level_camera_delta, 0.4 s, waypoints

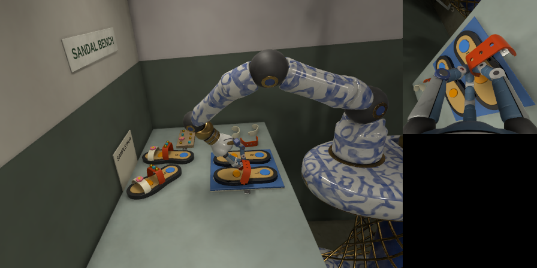R 104 544 844, 65 76 9, -72 65 -25, 0, tips 0 -7 146, 9 5 147, -6 4 146. Base. Camera 638, -4 44 90, 100 9 0

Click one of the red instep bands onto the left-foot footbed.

R509511549490498462507t501513492i479486485m519495488
